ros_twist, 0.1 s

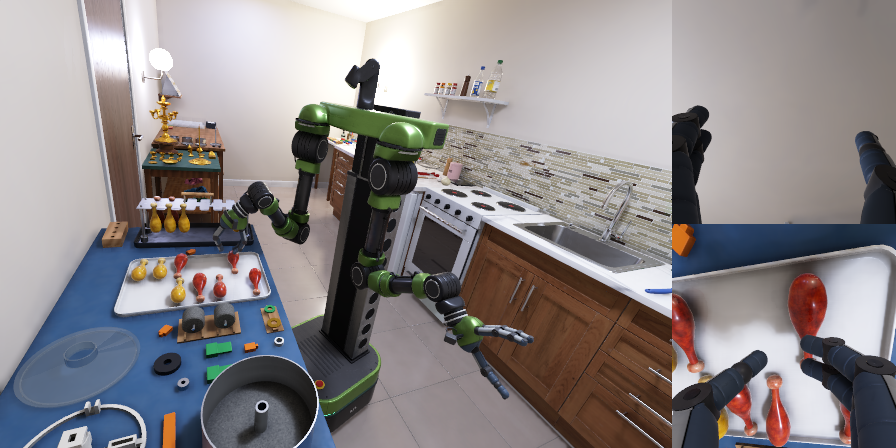R 456 -148 86, 13 -8 -99, -93 33 -15, 29, tips 0 -24 146, 12 23 147, -12 22 146. L 192 731 167, 22 97 8, 2 7 -100, 126, tips 0 75 145, 12 -74 147, -12 -74 147. Base. Camera 864 795 652, -65 -66 -39, -75 65 15

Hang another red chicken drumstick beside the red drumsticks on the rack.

right_twist: {linear: {x: -0.020, y: 0.020, z: -0.015}, angular: {x: -0.09, y: 0.12, z: 0.00}}
right_gripper: {position: 0.029}
right_thumb: {thumb_x: 0.000, thumb_y: 0.000, thumb_z: 0.000}
right_index: {index_x: 0.000, index_y: 0.000, index_z: 0.000}
right_middle: {middle_x: 0.000, middle_y: 0.000, middle_z: 0.000}
left_twist: {linear: {x: 0.000, y: 0.003, z: -0.002}, angular: {x: 0.00, y: 0.00, z: 0.00}}
left_gripper: {position: 0.126}
left_thumb: {thumb_x: 0.000, thumb_y: 0.000, thumb_z: 0.000}
left_index: {index_x: 0.000, index_y: 0.000, index_z: 0.000}
left_middle: {middle_x: 0.000, middle_y: 0.000, middle_z: 0.000}
cmd_vel: {linear: {x: 0.000, y: 0.000}, angular: {z: 0.00}}
